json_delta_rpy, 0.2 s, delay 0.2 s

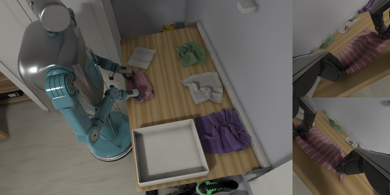R 326 -52 795, 16 8 -98, 98 13 16, 0, tips 14 48 124, 22 50 126, 5 47 124. L 307 125 795, 10 -4 -99, -99 -10 -9, 0, tips 15 -44 122, 21 -57 125, 4 -55 124. Base. Camera 372 -790 1915, 1 55 -84, 98 -18 -11

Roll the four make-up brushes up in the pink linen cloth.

{"right": {"position": {"x": 2.2, "y": -0.1, "z": 4.1}}, "left": {"position": {"x": 1.8, "y": -0.1, "z": 4.4}}}
